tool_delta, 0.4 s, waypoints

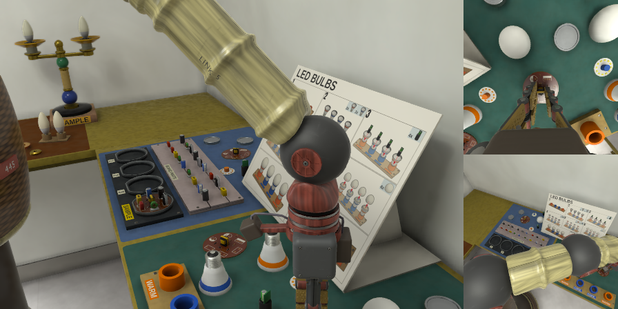R 88 477 476, 0 100 0, -13 0 -99, 16. Base. Camera 1286, -2 39 92, 100 6 0

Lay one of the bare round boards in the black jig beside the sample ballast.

R497497419500500500484 B500500500
